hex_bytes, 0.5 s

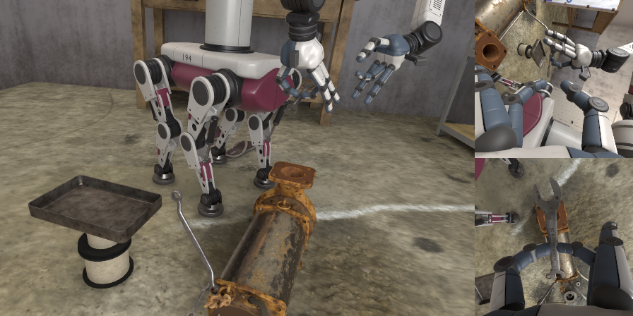R 168 162 743, 17 95 25, 87 -3 -49, 7, tips 0 -13 129, 23 84 143, 0 11 131, -23 78 145. L 332 84 823, -84 32 -43, -24 -94 -24, 22, tips 0 20 145, 23 -101 131, 0 -19 147, -23 -101 131. Camera 660, 3 41 91, 100 -7 0

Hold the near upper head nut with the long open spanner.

A45A6B74A788862ACEFFF800800800800800800800800800800800800800800800800800800D2F800800800800800800800800800800800800
